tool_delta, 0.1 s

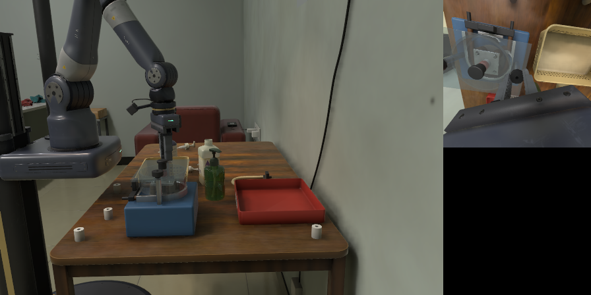R -162 243 964, 0 100 0, -47 0 89, 26. Base. Camera 414, 0 23 97, 100 2 0

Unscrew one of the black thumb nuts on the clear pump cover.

R500501500500500447474 B500500500
